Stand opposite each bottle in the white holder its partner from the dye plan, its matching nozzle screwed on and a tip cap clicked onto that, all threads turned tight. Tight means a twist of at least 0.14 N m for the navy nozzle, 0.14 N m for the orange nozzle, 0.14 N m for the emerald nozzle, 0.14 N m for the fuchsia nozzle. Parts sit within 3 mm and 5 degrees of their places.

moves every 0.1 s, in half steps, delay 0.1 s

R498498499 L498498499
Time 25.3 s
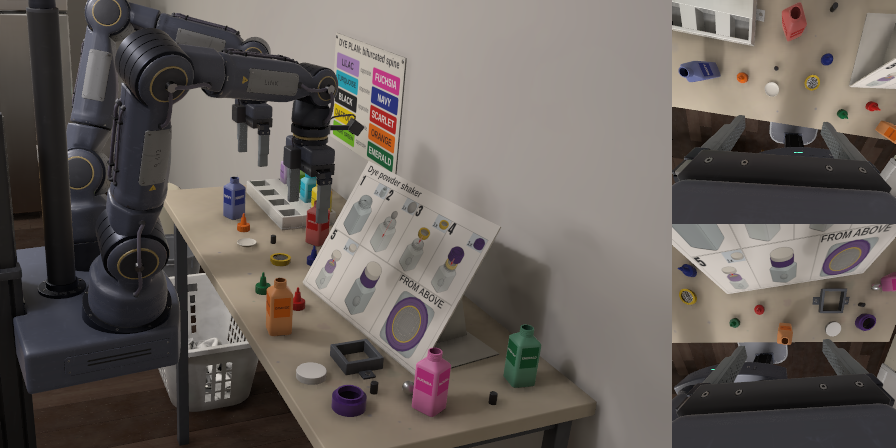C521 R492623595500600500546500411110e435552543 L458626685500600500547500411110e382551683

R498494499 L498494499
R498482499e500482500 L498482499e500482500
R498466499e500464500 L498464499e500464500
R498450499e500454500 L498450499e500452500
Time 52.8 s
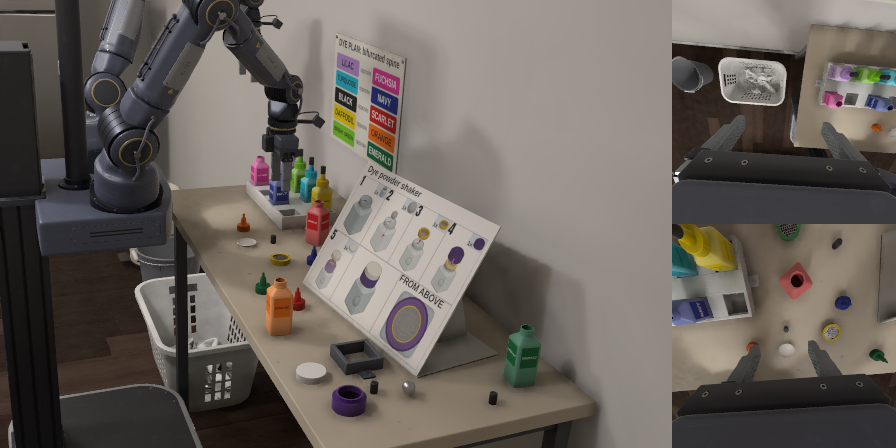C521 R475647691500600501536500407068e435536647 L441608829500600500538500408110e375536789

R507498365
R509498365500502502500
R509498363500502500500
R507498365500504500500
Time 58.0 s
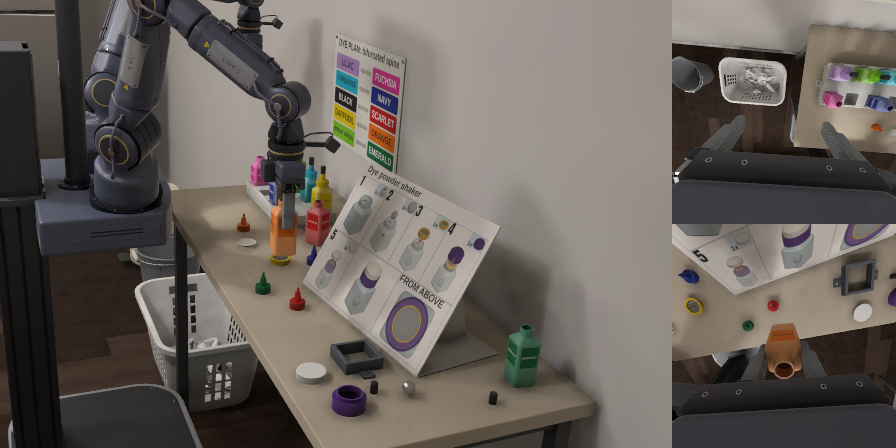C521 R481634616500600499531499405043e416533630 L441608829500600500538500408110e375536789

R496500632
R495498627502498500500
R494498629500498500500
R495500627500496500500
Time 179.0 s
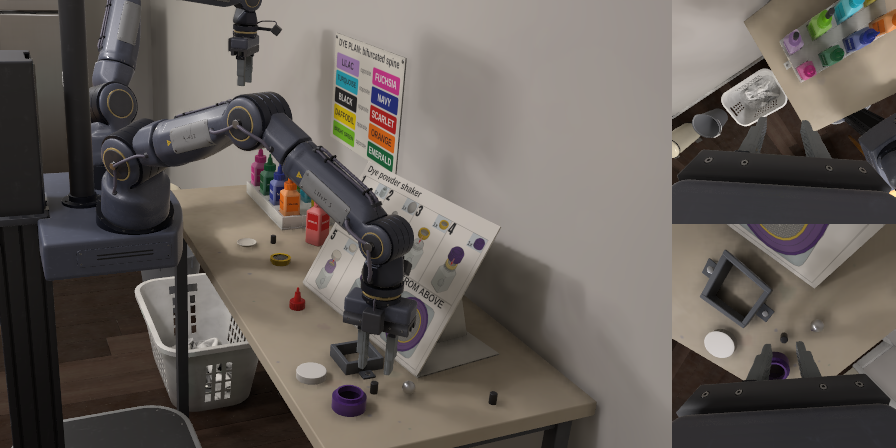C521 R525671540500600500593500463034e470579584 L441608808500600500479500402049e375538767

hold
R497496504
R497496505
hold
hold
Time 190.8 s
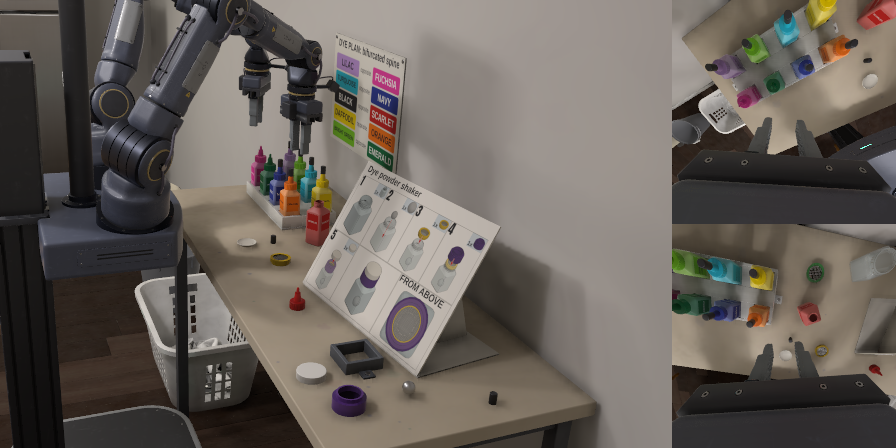C521 R488627705500600500561500421030e444536648 L456629754499600500483500402034e386537762

R543470380 L532544378
R543472380 L532544378498496498500
R544472376 L532546376
R544470378 L534548376
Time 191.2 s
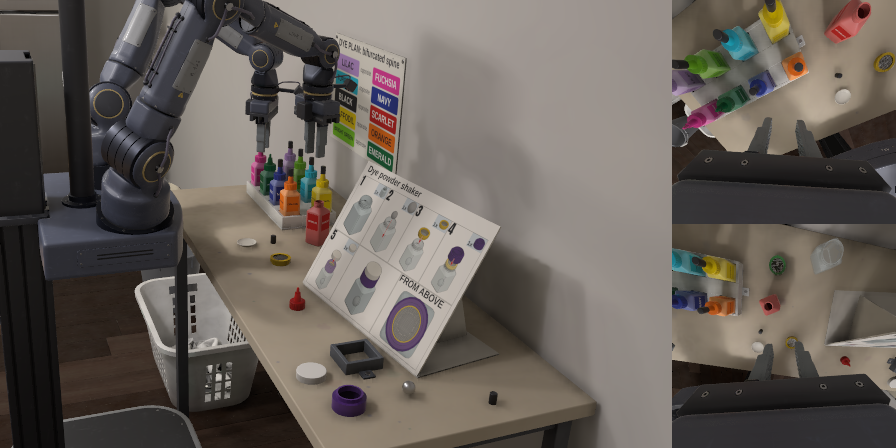C521 R496622683500600500562500421030e442533633 L462638732500600500485500401034e402540756

R541470380 L533548378500498500500
R544472378 L530558384500496500500
R543472382 L525568397e583544444
R543470380 L519588428
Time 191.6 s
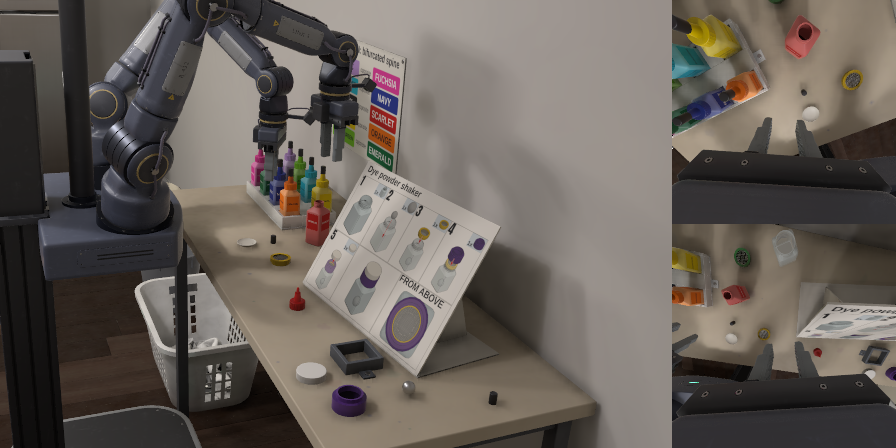C521 R507615655500600500562500421030e439533622 L470651704499600501487501401034e420547744

R541470382 L508600463
R540472388 L500590490
R536474397 L498568500
R526480422 L497534504
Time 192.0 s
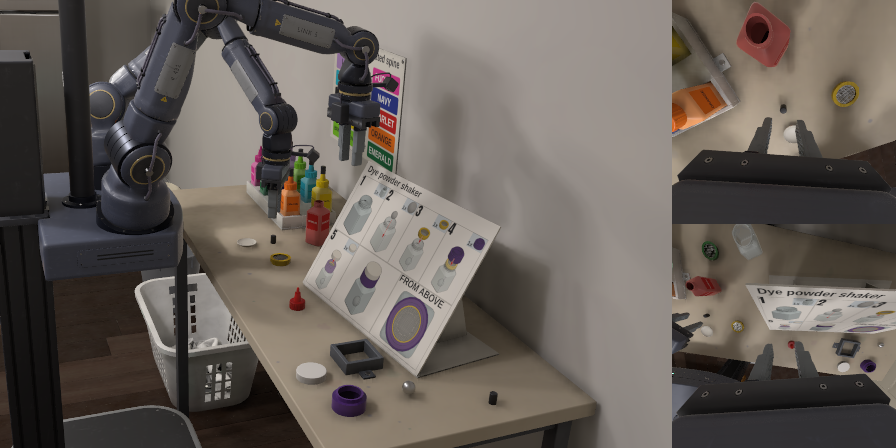C521 R516610631500600500562500421030e440534617 L471669699499600500487500401034e431556738

R518486442
R508490471 L498498502
R502494490
R498498502
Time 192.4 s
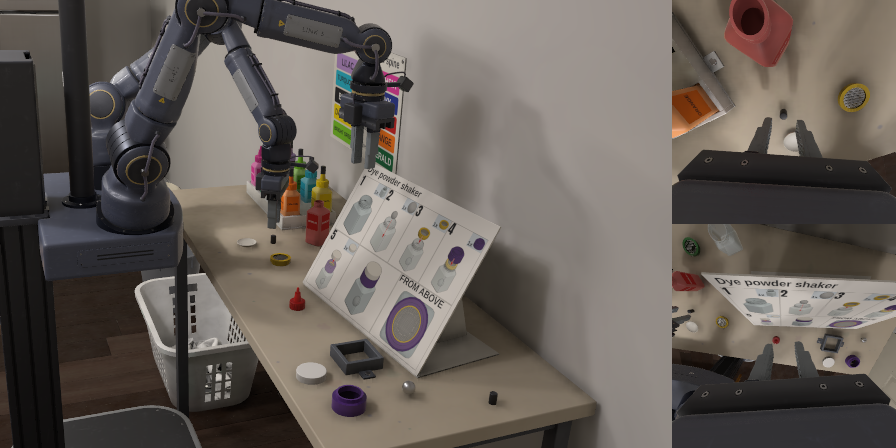C521 R518608623500600500562500421030e441534616 L471671699500600500487500401034e431557738

hold
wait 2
R495498503
R494498507 L497498504500498500500
L497500505
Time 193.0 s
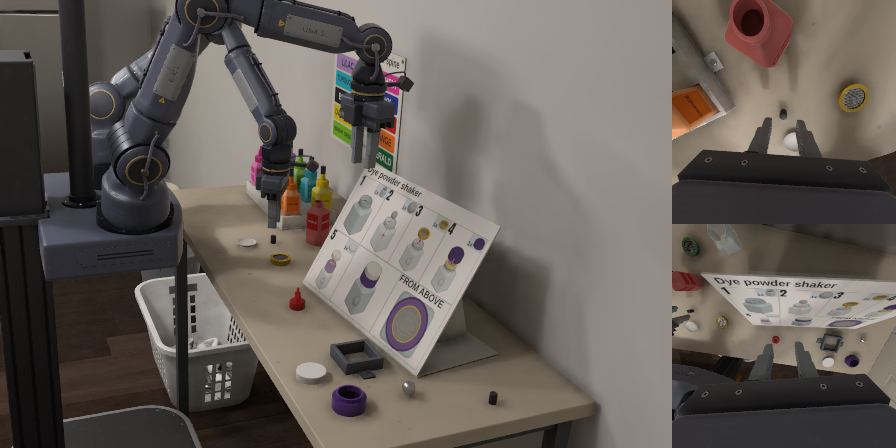C521 R518608624500600500561500421030e441534616 L471671699500600500487500401034e431557738

hold
hold
hold
L496520499
L496540499
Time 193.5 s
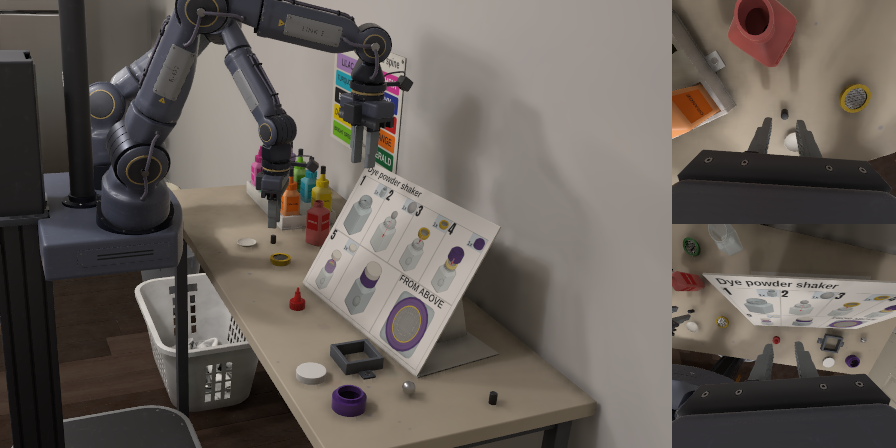C521 R518608624500600500562500421030e441534616 L471672700499600500488500401034e432558738

L498548500
L498540502
L498524502
hold
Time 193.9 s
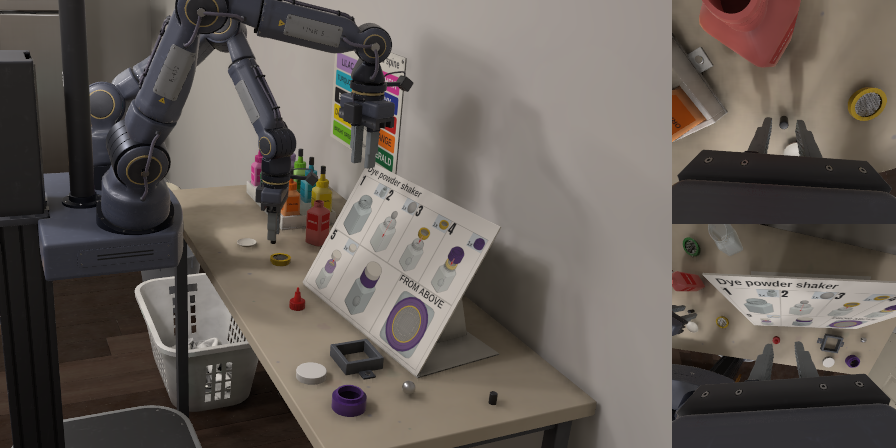C521 R518608624500600500562500421030e441534616 L471681700499600500488500401034e436562736

L498500500498500498500
L498498500498500498466
hold
hold
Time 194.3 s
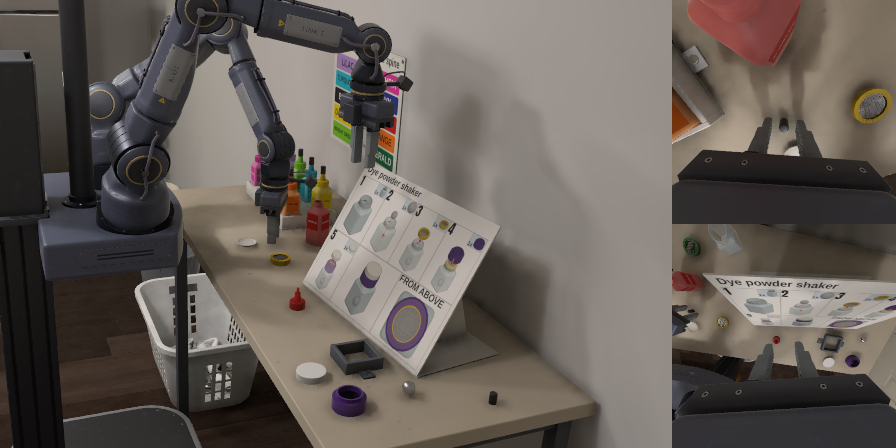C521 R518608624500600500562500421030e441534616 L471681700500600500488500401034e436562736

hold
hold
hold
hold
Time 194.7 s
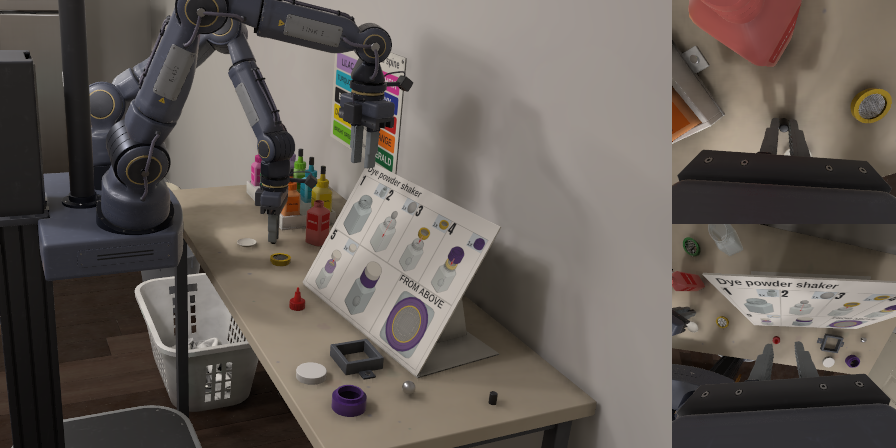C521 R518608624500600500561500421030e441534616 L471681700500600500488500401012e436562736

hold
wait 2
L498472502
L498442502
L498406500
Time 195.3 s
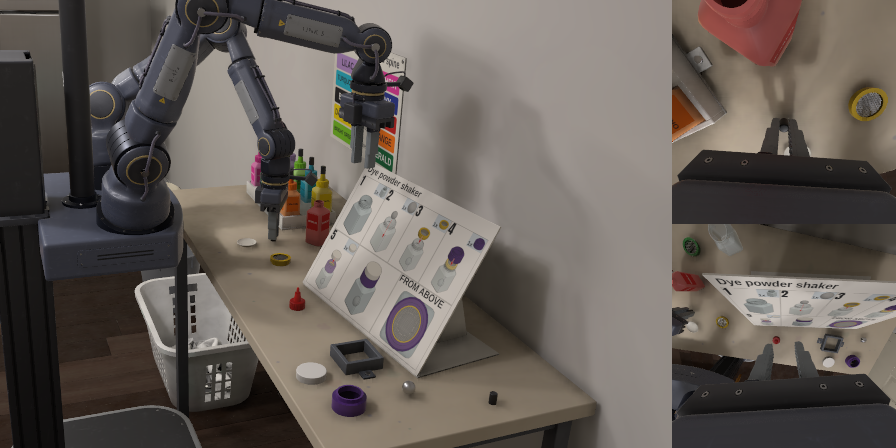C521 R518608624500600500562500421030e441534616 L471676700500600500488500401012e433559737

L497388504
L496378518e441448537
L492386537
L489408573
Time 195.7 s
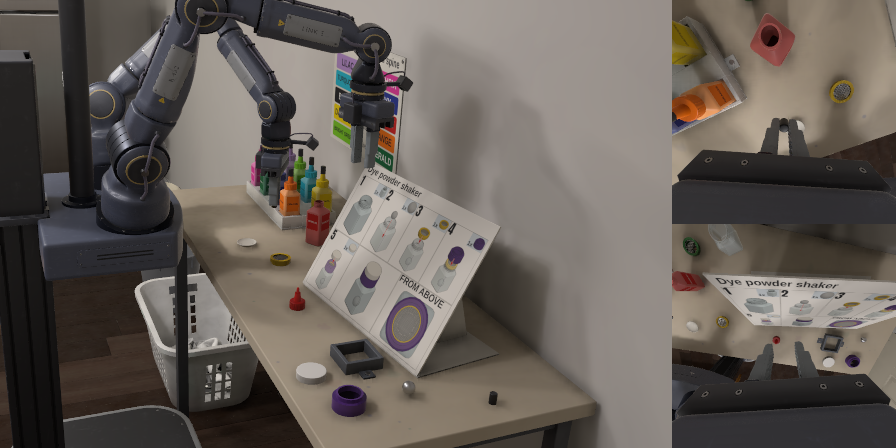C521 R518608624500600500561500421030e441534616 L471652703501600500488500401012e421548744

L487436603
L483458623
L482466625
L482468625
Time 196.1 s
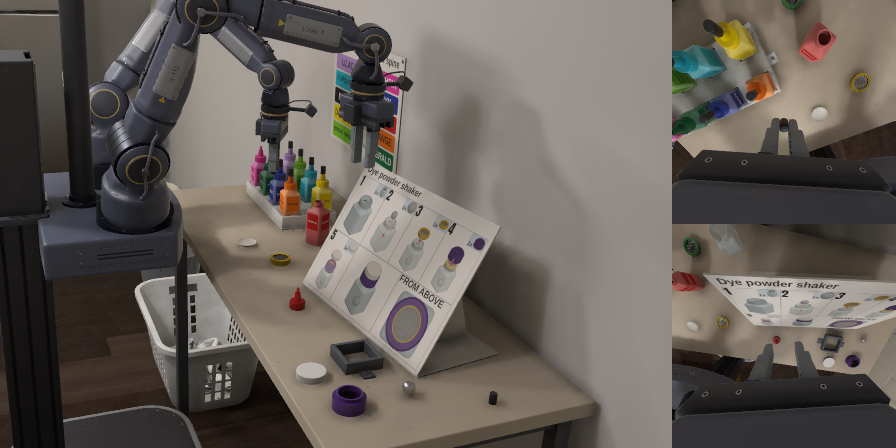C521 R518608624500600500562500421030e441534616 L468641726500600499488499401012e407543755

L484468625
L484472625
L484476625
L483482619
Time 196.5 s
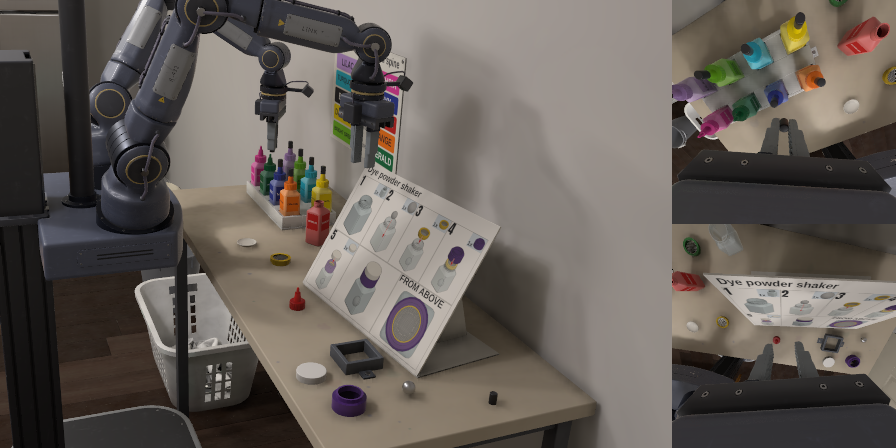C521 R518608624500600500561500421030e441534616 L465635756500600499488500401012e396541763

L485488609
L489510573
L494526540
L498524512
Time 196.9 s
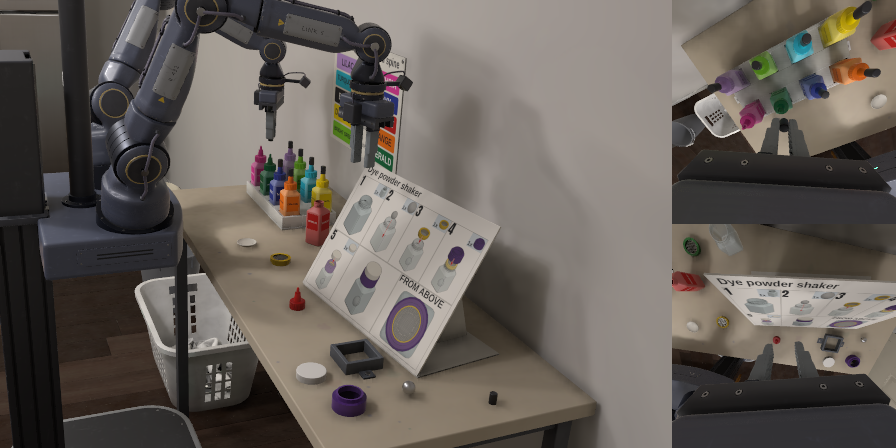C521 R518608624500600500561500421030e441534616 L463637769500600500488500401012e393543767

hold
hold
hold
hold
hold
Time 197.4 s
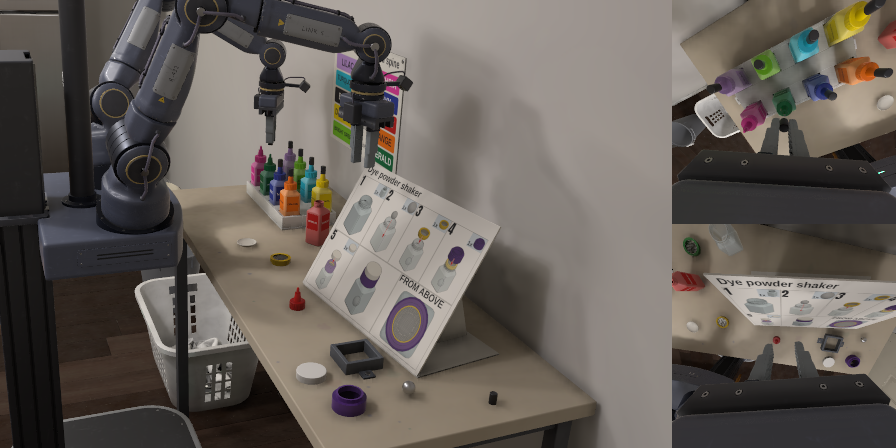C521 R518608624500600500562500421030e441534616 L463638769500600500488500401012e393543768

L498498498
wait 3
L498512500e506510509
L498524498
L498528500
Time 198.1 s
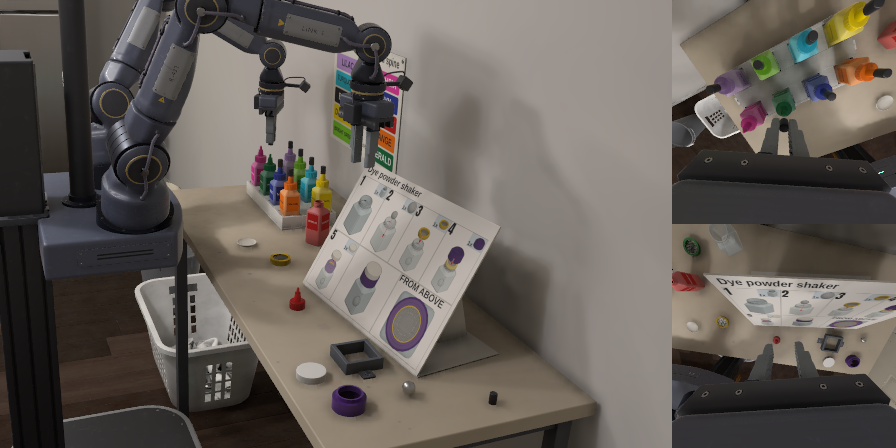C521 R518608624500600500561500421030e441534616 L463640769500600500488500401012e394544769

L498522500
L498518500
L498516500
hold
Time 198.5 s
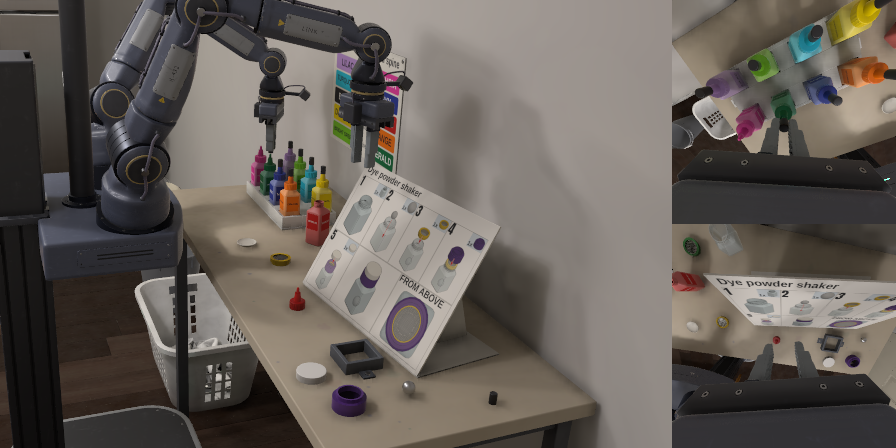C521 R518608624500600500562500421030e441534616 L463645769500600500488500401012e396546770

L498502500
hold
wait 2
L498504500
L498512500
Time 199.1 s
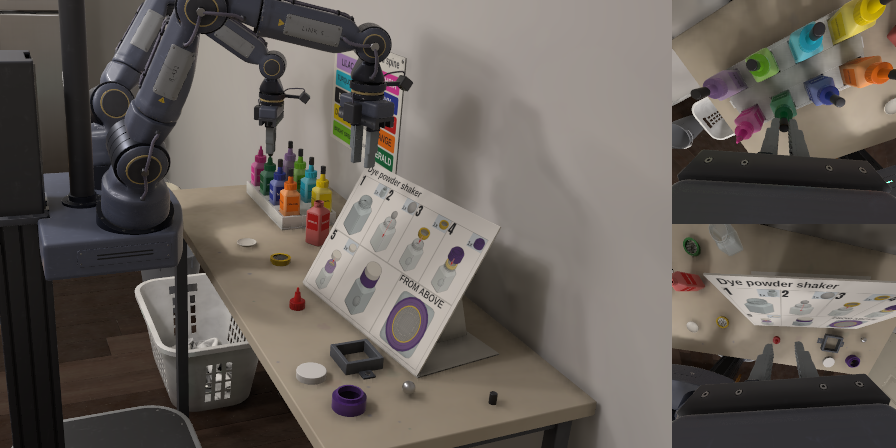C521 R518608624500600500562500421030e441534616 L463646769500600500488500401012e396546770

L498516500
L498516500
L498522500
L498526500
